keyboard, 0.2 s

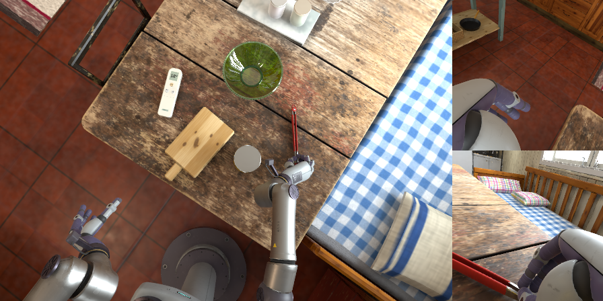R 246 1056 64, 6 90 43, 98 -13 14, 2, tips 19 51 130, 24 66 135, 5 73 135, -14 77 133. L -360 775 -88, 13 70 70, 88 -41 25, 106, tips 17 12 136, 28 -115 137, 6 -116 138, -18 -116 134. Camera 1847, -1 100 9, 100 1 0

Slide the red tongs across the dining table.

R> d3 r4 s14 q1 x2 thumb 0 -3 1 index 0 1 0 ring 0 -1 -1
